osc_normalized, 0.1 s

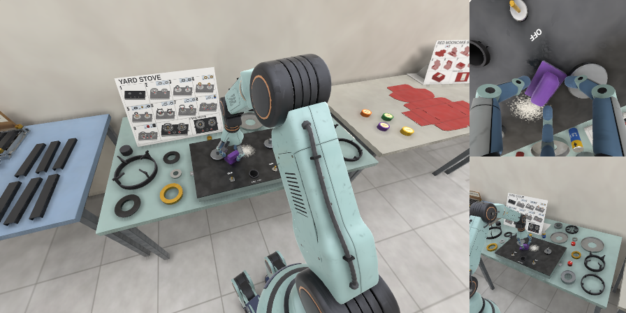R 523 -66 79, 0 0 -100, 98 22 0, 64, tips 0 -40 146, 34 20 147, -34 20 147. Base. Head -28 49. Camera 44 174 684, 58 -30 -76, -46 -89 0

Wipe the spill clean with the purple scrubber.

[0.000, 0.000, 0.000, 0.000, 0.000, 0.000, 0.18, 0.000, 0.031, 0.000, -0.028, -0.012, -0.001, 0.028, -0.012, -0.001, 0.000, 0.000, 0.000, 0.000, 0.000]
